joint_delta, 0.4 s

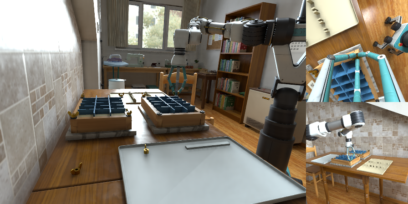R joints 73 122 -84 140 87 -72 -62, 246 -530 91, 1 0 -100, 13 99 0, 10, tips 0 -10 199, 10 4 199, -10 8 199. Torso joints 274. Base. Camera 1143 -177 288, -85 -47 -26, -49 87 5

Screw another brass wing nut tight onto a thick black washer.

R507499503503503489764490t500507497i489501497m508492497 B500500500
